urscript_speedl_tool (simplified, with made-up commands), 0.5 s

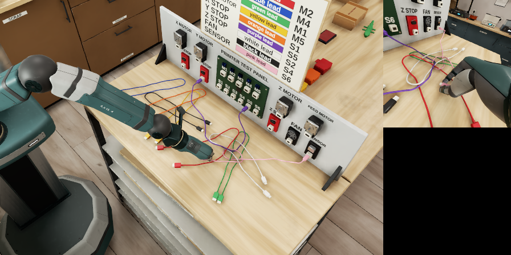R 42 993 670, 23 89 39, 82 4 -58, 1, tips 14 35 125, 16 58 126, 6 44 66. Base. Camera 1009, -1 78 62, 100 1 0

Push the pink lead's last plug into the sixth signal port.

speedl(in_tool([0.005, 0.001, -0.002, 0.15, -0.54, -0.62]), a=5)
rq_move(255)
set_thumb([-0.001, -0.002, 0.001])
set_index([0.000, 0.000, 0.000])
set_middle([0.000, 0.000, 0.002])
set_base([0.000, 0.000, 0.000])
